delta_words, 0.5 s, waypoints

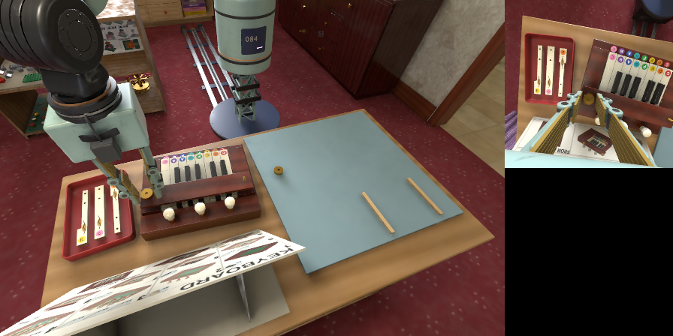R -236 460 297, 0 100 0, 93 -1 36, 37. Camera 1332, 2 78 62, 100 -2 0

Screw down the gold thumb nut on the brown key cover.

R right 0 ccw 47
